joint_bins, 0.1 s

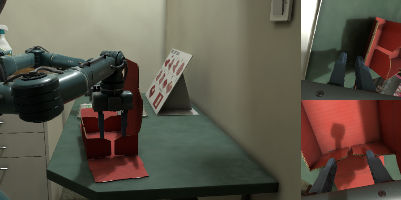R joints 95 28 -85 92 95 -97 -34, 478 -96 877, 0 0 -100, 99 15 0, 53. L joints 103 77 -107 109 -55 61 -150, 423 255 847, 10 -63 -77, 11 -77 63, 17. Torso joints 244. Base. Camera 467 -985 1185, 13 96 -23, 99 -13 1

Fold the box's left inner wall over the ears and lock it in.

128 128 128 128 128 128 128 126 130 123 133 129 132 128 136 102 128 128 128 128
